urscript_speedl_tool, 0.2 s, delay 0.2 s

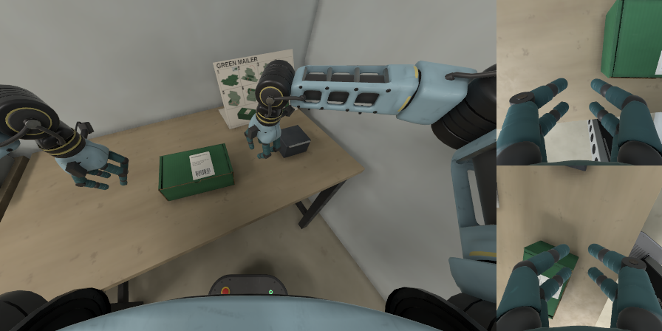R 39 373 362, -6 98 20, 60 20 -78, 23, tips 19 -20 131, 19 19 131, -19 20 131, -19 -19 131. L -364 375 249, -2 99 10, 96 -1 29, 29, tips 18 22 131, 19 -23 131, -19 -23 131, -19 22 131. Base. Head 0 52. Camera 565, 0 79 61, 100 0 0

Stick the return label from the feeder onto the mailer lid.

speedl(in_tool([0.000, 0.000, 0.000, 0.00, 0.00, 0.00]), a=5) # right
rq_move(202) # right
set_thumb([0.000, 0.000, 0.000]) # right
set_index([0.000, 0.000, 0.000]) # right
set_middle([0.000, 0.000, 0.000]) # right
set_ring([0.000, 0.000, 0.000]) # right
speedl(in_tool([0.001, 0.002, 0.000, 0.00, 0.00, 0.00]), a=5) # left
rq_move(187) # left
set_thumb([0.000, 0.000, 0.000]) # left
set_index([0.000, 0.000, 0.000]) # left
set_middle([0.000, 0.000, 0.000]) # left
set_ring([0.000, 0.000, 0.000]) # left
set_base([0.000, 0.000, 0.00])
set_head([0.00, 0.00])
